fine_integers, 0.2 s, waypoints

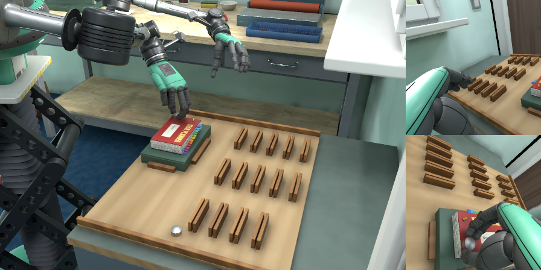R 427 -28 86, 2 -3 -100, 58 -82 4, 22, tips 15 29 125, 24 64 125, 6 66 126, -10 41 61, -22 40 55. L 574 129 137, -14 -61 -78, -55 71 -45, 96, tips 15 12 123, 21 -106 124, 4 -106 125, -13 -107 122, -28 -104 102. Base. Camera 446 -974 580, 5 86 -52, 100 -6 0
42741,-2803,8632,29595,9421,108,2159,1518,2869,12471,2366,6428,12534,635,6627,12575,-1003,4059,6087,-2185,3987,5492,57378,12901,13736,7142,-26034,8330,9600,1509,1201,12308,2107,-10570,12422,399,-10624,12529,-1252,-10687,12156,-2813,-10440,10220,0,0,0

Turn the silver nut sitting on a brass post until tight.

42690,-2868,8709,27949,13576,183,2537,1529,2714,12472,2368,6632,12535,634,6779,12569,-1003,4059,6187,-2167,3988,5521,57316,12855,13671,7142,-26033,8319,9600,1509,1201,12308,2107,-10569,12422,399,-10624,12529,-1252,-10687,12155,-2814,-10440,10220,0,1,0
